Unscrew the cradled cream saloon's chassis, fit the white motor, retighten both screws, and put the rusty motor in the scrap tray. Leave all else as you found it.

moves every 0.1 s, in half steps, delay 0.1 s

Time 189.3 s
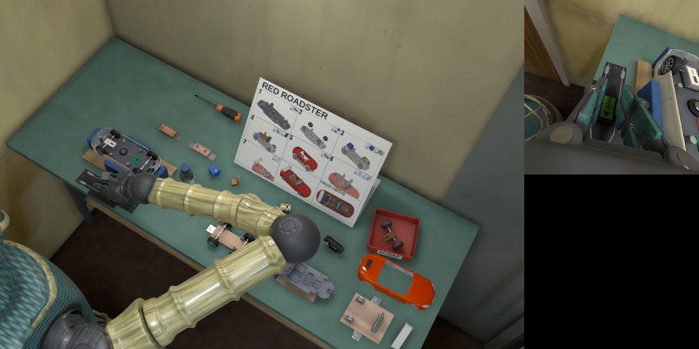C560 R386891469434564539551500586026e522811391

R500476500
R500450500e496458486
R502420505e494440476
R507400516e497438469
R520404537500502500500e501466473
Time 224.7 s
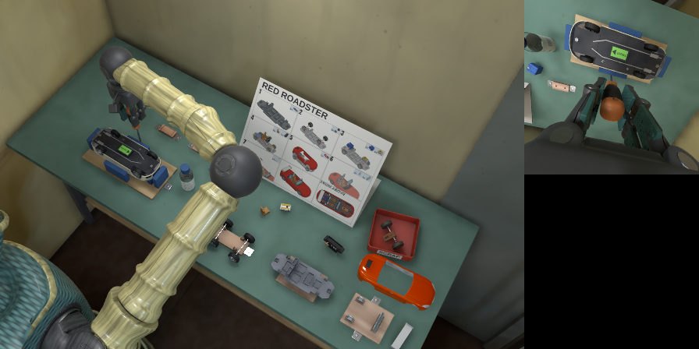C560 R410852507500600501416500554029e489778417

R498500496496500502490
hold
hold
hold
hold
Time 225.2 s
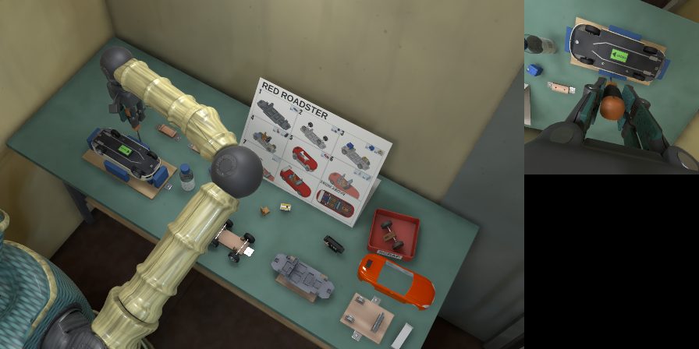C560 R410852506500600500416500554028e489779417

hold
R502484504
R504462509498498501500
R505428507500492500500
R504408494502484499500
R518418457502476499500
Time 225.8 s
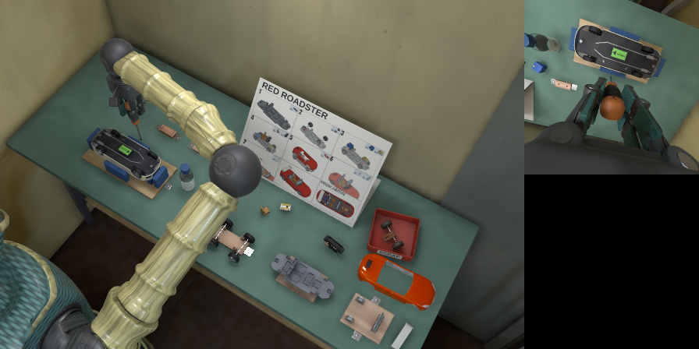C560 R411844507499600499414500552028e488777416

R534452418501472502500
R548482394500470504500
R547504392497472503500
R533520420496480502500
R517524453496488502500
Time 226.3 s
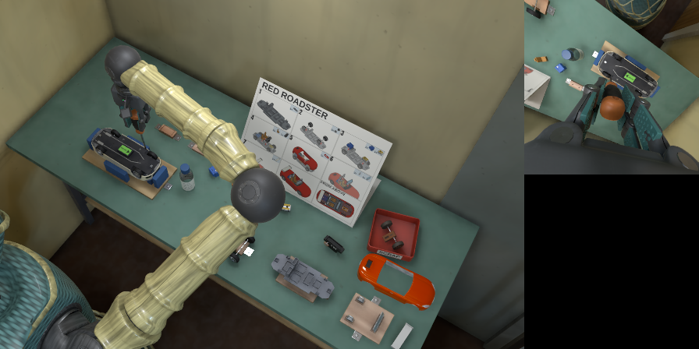C560 R420832486497600500404497529028e502775398

R506518480
hold
R499500498
hold
R500502500502500499500
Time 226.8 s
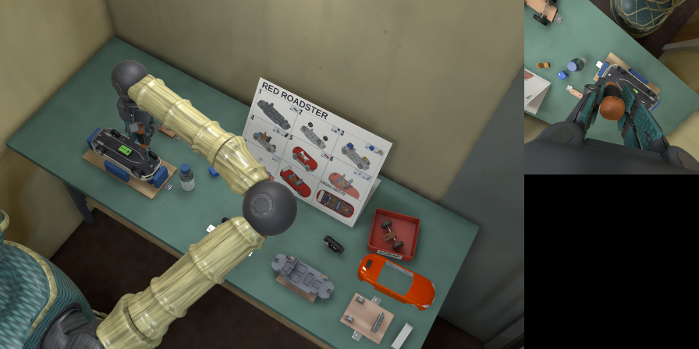C560 R422836480497600498403497524028e507777394

R501510497502504499500
R502518495501508497500
R503522497
R500520500500508500500
R498512501500532500500
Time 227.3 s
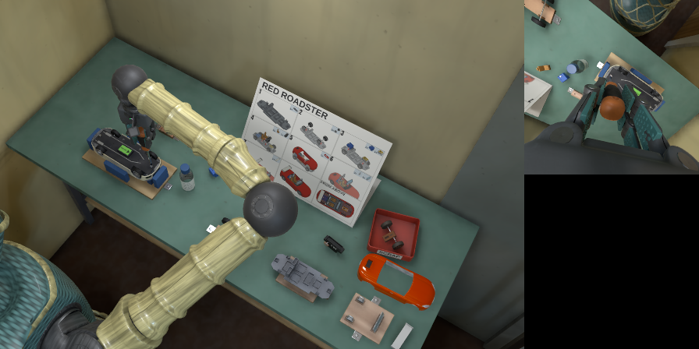C560 R423839479498600500404498527028e507778393

R500508500500554500500
R500506500500540500500
hold
hold
R498504501500544500500
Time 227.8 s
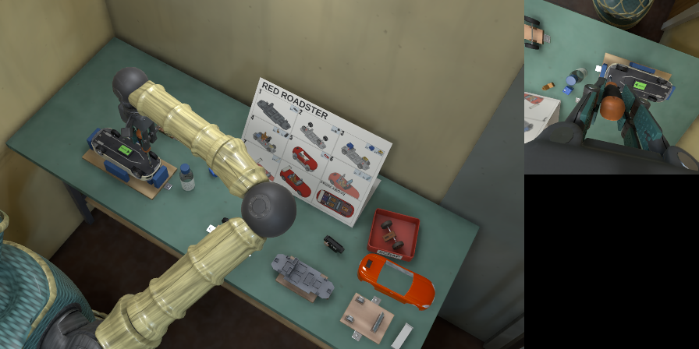C560 R423840479497600500415498553028e507775392

R498504501500586500500
R498502501500598500500
R498502501500600500500
R498502501500600500500
R498502501500600500500
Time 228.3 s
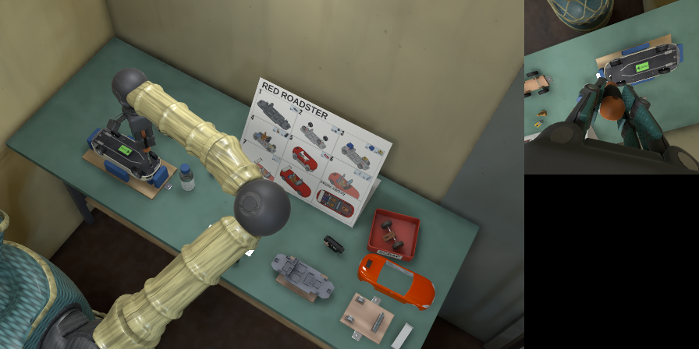C560 R423840479498600501469498595028e502766389

R499504503500600500500
R499504503500602500500e459446485
R498504501500600500500
R498504501502600499500
R498504501502600499500
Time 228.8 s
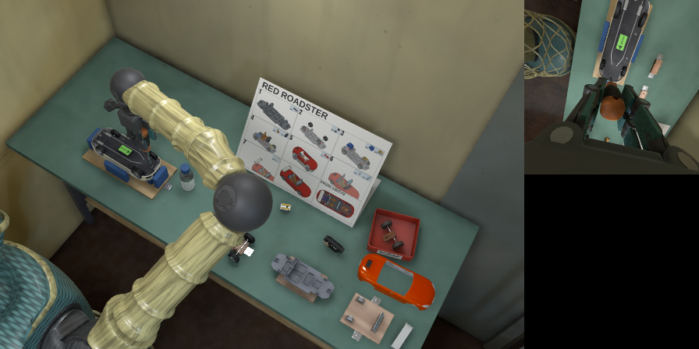C560 R423840479500600502560498580028e492752385

R499504503500600500500
R499504503500600500500e438446488
R498504501502600499500
R498504501502598499500
R498504501500598500500
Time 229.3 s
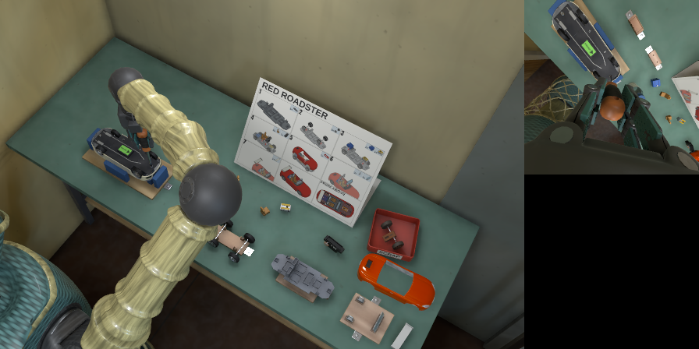C560 R423840479502600501600498497028e477738381

R499504503500600500500e419450494
R498504501499600498500
R496504500501600497500
R498504501499600498500
R498506501500600500500e407466497
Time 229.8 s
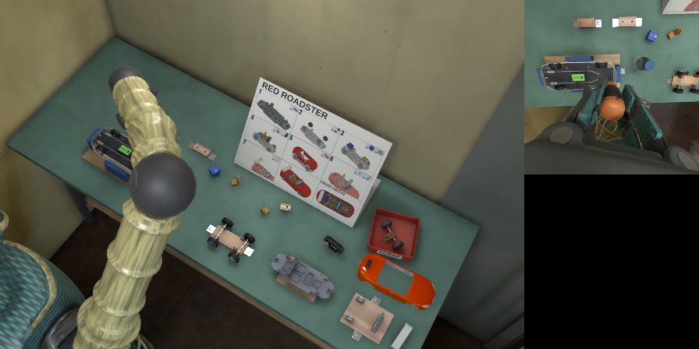C560 R423840479502600499555498417028e456726379

R498506501500594500500
R496504500501558497500
hold
R501504502500502500500
hold
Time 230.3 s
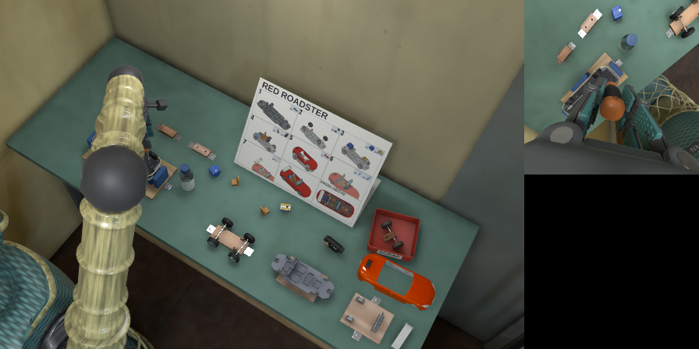C560 R422840479502600498494498400028e439720379

R500504500
R497494499e505498496
R498484501502492499500e527504492
R500486500500464500500e564516496
R500494500500434500500e580526502
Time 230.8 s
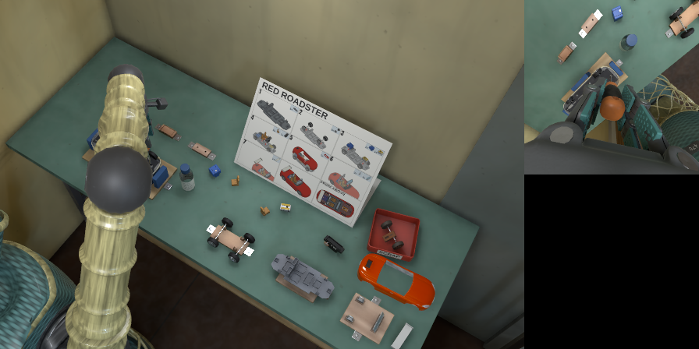C560 R423838479501600498496498400028e442720378

R501496502500416500500
R498496501500404500500
R500496500500398500500
R502498499500394500500e579546507
R500498500500394500500
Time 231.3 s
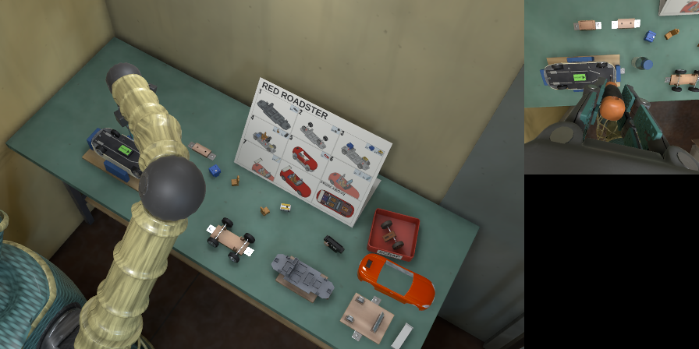C560 R423837479502600499570498428028e465730379

R497498499500394500500
R500500500500396500500
R500500500500396500500
R498500501500392500500
R498500501500392500500e551552513
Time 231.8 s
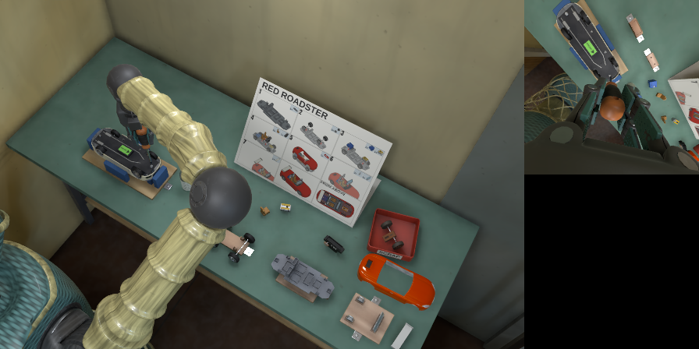C560 R423837479502600502598498520028e485744382

R500500500500394500500
R498500501500394500500
R500500500500396500500
R500500500500396500500
R498500501500394500500
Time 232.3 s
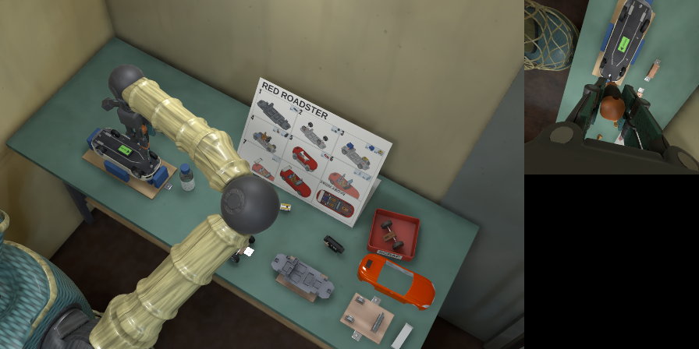C560 R423837480500600502534498594028e498759386

R498500501500392500500
R500500500502392499500
R499500498502394499500
R499500498500394500500
R498502501499394498500
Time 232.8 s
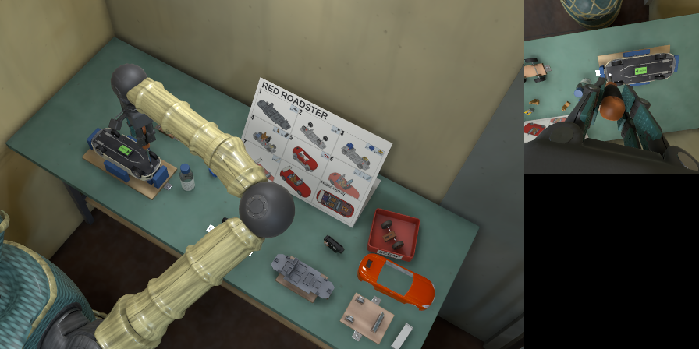C560 R423837479498600502438497578028e506773391

R499502503499394498500
R498500501500394500500
R500498500500414500500
R500500500500458500500
hold
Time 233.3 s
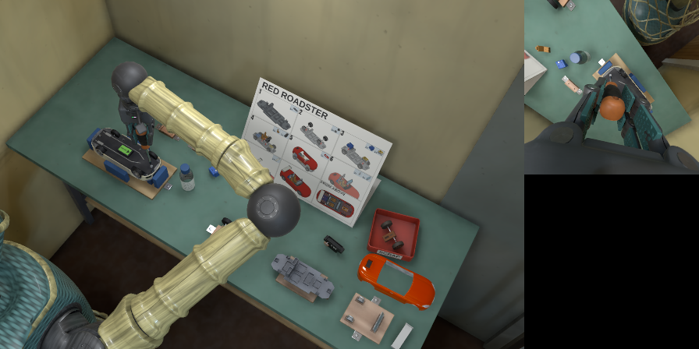C560 R423837480498600499400498495028e509784396

hold
R500498500502500499500
hold
hold
R498506501
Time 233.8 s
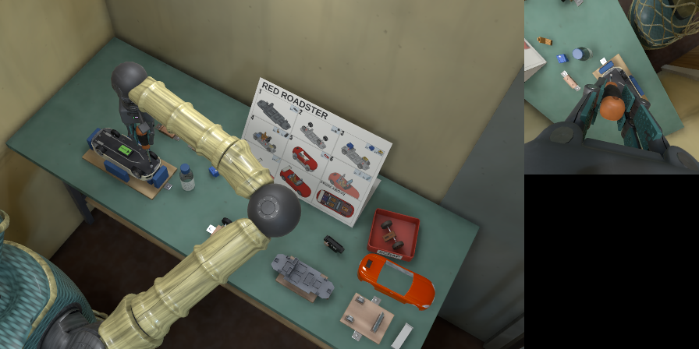C560 R423837480498600499401498490028e509784396

R500514500500498500500
R500516500
R500516500500504500500
R499510498500526500500
R498504501500550500500
